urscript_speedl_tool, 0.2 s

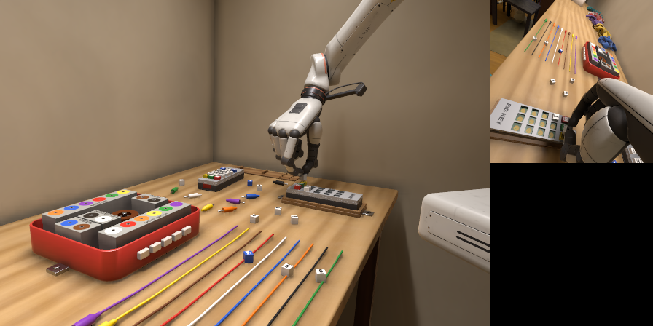R 147 218 874, 7 100 0, -72 5 -69, 0, tips 24 50 155, 26 79 157, 10 64 89, -15 61 79, -31 59 72. Base. Camera 281, 1 21 98, 100 -3 0

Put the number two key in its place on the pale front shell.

speedl(in_tool([0.084, 0.018, 0.019, -0.12, 0.02, -0.69]), a=5)
rq_move(255)
set_thumb([0.000, 0.000, 0.000])
set_index([0.000, 0.000, 0.000])
set_middle([0.000, 0.000, 0.000])
set_ring([0.000, 0.000, 0.000])
set_little([0.000, 0.000, 0.000])
set_base([0.000, 0.000, 0.00])
